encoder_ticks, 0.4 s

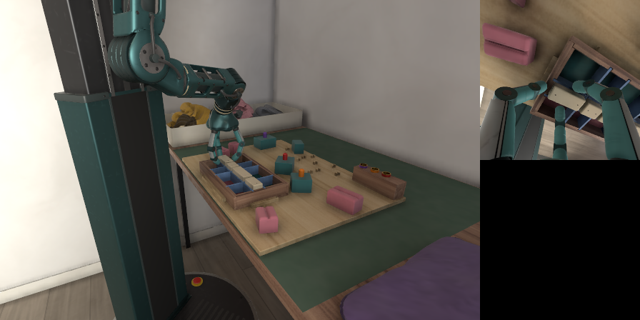R joints -77 -18 100 39 -69 103, 62 217 61, 0 0 -100, 81 -59 0, 50, tips 0 -33 152, 28 16 152, -29 17 152. Torso joints 825. Base. Camera 488 -470 374, -44 82 -37, 89 46 -2
1169,1840,3186,2495,1266,3220,50,0,-33,152,28,16,152,-29,17,152,825,0,0,2048

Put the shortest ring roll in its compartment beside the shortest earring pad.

1169,1837,3200,2493,1258,3227,52,0,-34,152,30,18,153,-30,17,153,825,0,0,2048
